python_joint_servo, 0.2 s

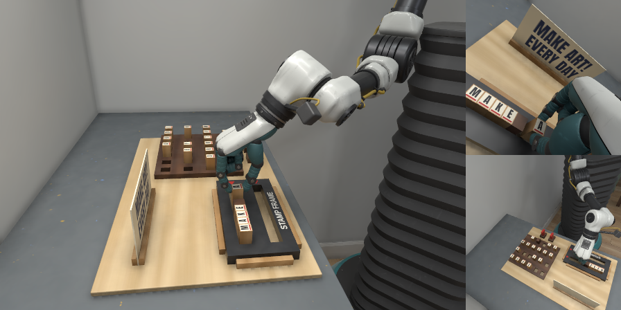R joints 24 1 65 -26 -64 50, 562 -312 71, 0 0 -100, 71 -70 0, 7, tips 15 31 124, 15 61 125, 7 45 63, -10 42 56, -22 42 51. Torso joints 448. Base. Camera 968 -14 387, -71 -54 -45, -62 79 3
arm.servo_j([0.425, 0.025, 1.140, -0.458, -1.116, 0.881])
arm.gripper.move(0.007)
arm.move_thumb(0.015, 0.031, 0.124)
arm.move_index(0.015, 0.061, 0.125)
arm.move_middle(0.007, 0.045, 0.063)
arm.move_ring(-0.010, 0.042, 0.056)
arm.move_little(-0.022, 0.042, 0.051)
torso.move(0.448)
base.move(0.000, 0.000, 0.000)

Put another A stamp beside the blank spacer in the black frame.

arm.servo_j([0.407, 0.055, 1.167, -0.364, -1.082, 0.874])
arm.gripper.move(0.000)
arm.move_thumb(0.016, 0.041, 0.121)
arm.move_index(0.017, 0.052, 0.122)
base.move(0.000, 0.000, 0.001)
